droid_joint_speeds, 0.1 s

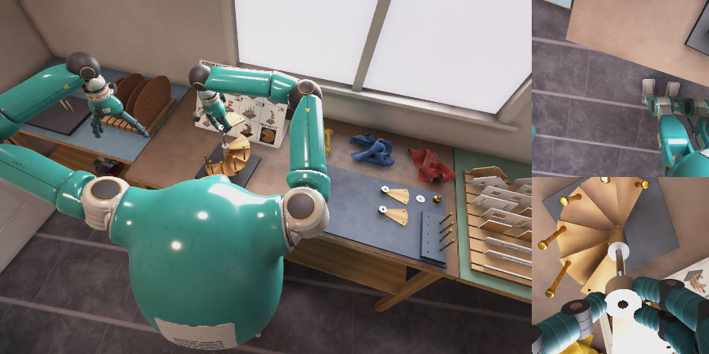R joints 111 29 -75 90 94 -96 38, 440 36 252, 16 -11 -98, 69 72 3, 18, tips 0 -18 145, 12 17 146, -12 17 146. L joints 89 100 -50 123 -63 102 -40, 322 331 326, 0 0 -100, 0 -100 0, 126, tips 0 75 145, 12 -74 147, -12 -74 147. Torso joints 477. Base. Camera -289 -164 992, 57 3 -82, 6 -100 0

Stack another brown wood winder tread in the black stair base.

[-0.09, -0.01, -0.05, 0.04, -0.08, 0.07, 0.02, 0.98, 0.000, 0.000, 0.000, 0.000, 0.000, 0.000, 0.000, 0.000, 0.000, 0.00, -0.01, 0.00, 0.00, 0.00, 0.00, 0.01, 0.00, 0.000, 0.000, 0.000, 0.000, 0.000, 0.000, 0.000, 0.000, 0.000, 0.000, 0.000, 0.000, 0.00]
